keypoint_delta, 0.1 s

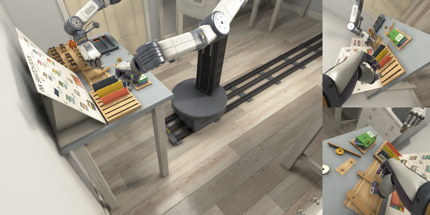R -352 624 887, 0 100 0, 66 -1 -75, 13, tips 17 27 107, 17 67 108, 6 43 74, -10 40 66, -21 39 60. L -158 528 626, -32 95 -8, 53 11 -84, 12, tips 15 -33 125, 23 -60 125, 6 -61 126, -10 -40 66, -21 -39 59. Base. Camera 1467, -5 72 69, 100 6 0

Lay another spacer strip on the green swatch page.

R500502500500500500500500500t500500499i499500500m500500500r500500500l500500500 L500500500502501496498500504r500500499l500500500 B500500500
